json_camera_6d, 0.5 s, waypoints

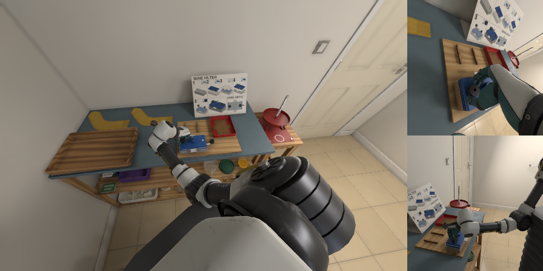R -131 28 821, 0 65 76, 54 -64 55, 31, tips 14 23 124, 24 70 125, 6 70 125, -10 43 56, -22 41 51. Base. Head -41 50. Camera 1539, 0 -64 -77
{"arm": {"position": [-0.131, 0.028, 0.821], "rotation": [-0.842, -0.412, 0.348, 0.539, -0.642, 0.545], "gripper": 0.031, "thumb": [0.014, 0.023, 0.124], "index": [0.024, 0.070, 0.125], "middle": [0.006, 0.070, 0.125], "ring": [-0.010, 0.043, 0.056], "little": [-0.022, 0.041, 0.051]}, "base": [0.000, 0.000, 0.000], "head": [-0.711, 0.868]}

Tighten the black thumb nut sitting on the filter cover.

{"arm": {"position": [-0.129, 0.028, 0.820], "rotation": [-0.827, 0.428, -0.364, -0.562, -0.633, 0.533], "gripper": 0.038, "thumb": [0.014, 0.021, 0.124], "index": [0.024, 0.073, 0.125], "middle": [0.006, 0.072, 0.126], "ring": [-0.010, 0.040, 0.063], "little": [-0.021, 0.039, 0.057]}, "base": [0.000, 0.000, 0.000], "head": [-0.710, 0.868]}
